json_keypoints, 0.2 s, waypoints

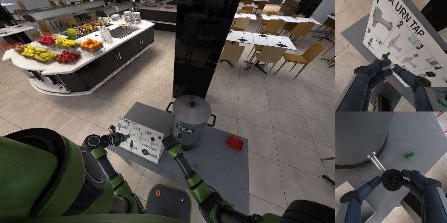R 416 7 169, 4 -45 -89, -66 -68 32, 42, tips 0 -30 146, 12 30 147, -12 29 146. L 369 381 279, 43 8 -90, 49 -85 16, 0, tips 0 10 145, 12 -9 147, -12 -4 145. Base. Camera 106 18 991, 61 13 -78, 22 -98 0
{"right": {"points": [411.6, 61.5, 276.1, 436.5, 28.2, 159.3, 395.6, -14.3, 179.3], "thumb": [0.0, -30.0, 145.6], "index": [11.5, 29.9, 147.1], "middle": [-11.5, 28.8, 146.5]}, "left": {"points": [317.2, 371.7, 386.6, 373.5, 372.3, 280.1, 363.6, 389.3, 276.9], "thumb": [0.0, 10.2, 144.8], "index": [11.5, -9.0, 146.7], "middle": [-11.5, -3.5, 144.8]}, "base": [0.0, 0.0, 0.000]}

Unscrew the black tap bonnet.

{"right": {"points": [404.1, 60.3, 276.8, 431.5, 29.1, 160.5, 399.1, -14.7, 178.9], "thumb": [0.0, -23.6, 143.6], "index": [11.5, 24.5, 145.5], "middle": [-11.5, 24.7, 146.0]}, "left": {"points": [317.1, 371.8, 386.6, 373.5, 372.3, 280.2, 363.6, 389.4, 276.9], "thumb": [0.0, 6.4, 143.4], "index": [11.5, -1.2, 143.5], "middle": [-11.5, -3.4, 144.8]}, "base": [0.1, 0.0, 0.000]}
